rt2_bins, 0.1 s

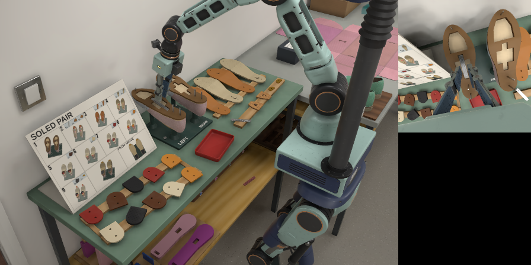R 579 145 183, 26 0 -97, 1 -100 0, 20. Base. Camera -279 1070 1006, 47 -63 -62, -80 -60 0

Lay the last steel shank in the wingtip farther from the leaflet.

0 115 120 131 127 129 131 215 128 128 128
